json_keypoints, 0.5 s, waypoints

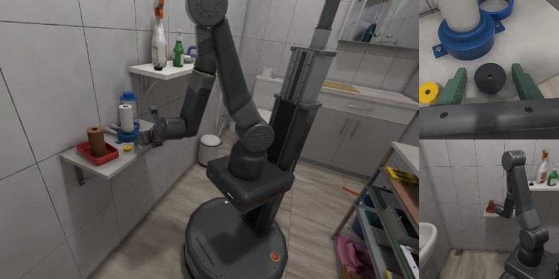R 389 -274 16, 15 -79 -59, -98 -19 0, 62. Base. Camera 593 442 443, -52 -70 -49, -83 55 11
{"arm": {"points": [370.8, -179.2, 86.2, 429.4, -266.6, 15.5, 348.8, -282.1, 15.5]}, "base": [0.0, 0.0, 0.000]}

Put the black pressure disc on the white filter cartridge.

{"arm": {"points": [370.6, -179.1, 87.3, 415.8, -269.4, 16.8, 361.7, -279.4, 16.5]}, "base": [-0.2, -0.2, 0.000]}
